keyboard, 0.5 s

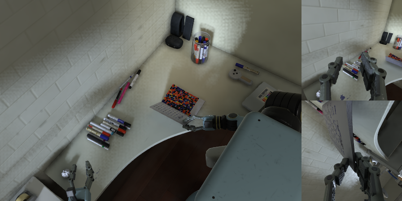R 91 1223 630, -96 24 13, 5 61 -79, 14. L -324 999 346, -12 10 99, 99 0 12, 40. Camera 1314, -5 85 53, 100 6 0

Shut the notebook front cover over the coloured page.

R> d24 r25 w40 k27 e7 j7
